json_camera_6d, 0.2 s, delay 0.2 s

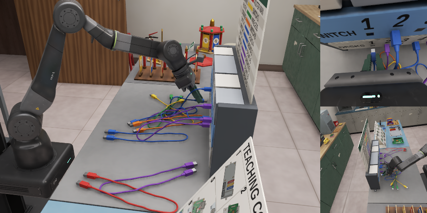R 154 -32 1142, 54 78 33, -15 47 -87, 13. Base. Camera 591, 0 -88 -48
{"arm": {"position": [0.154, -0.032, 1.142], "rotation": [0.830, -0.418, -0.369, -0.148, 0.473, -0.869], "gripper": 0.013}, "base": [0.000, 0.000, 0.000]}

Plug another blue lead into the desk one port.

{"arm": {"position": [0.163, -0.031, 1.141], "rotation": [0.831, -0.418, -0.368, -0.147, 0.473, -0.869], "gripper": 0.000}, "base": [0.000, 0.000, 0.000]}
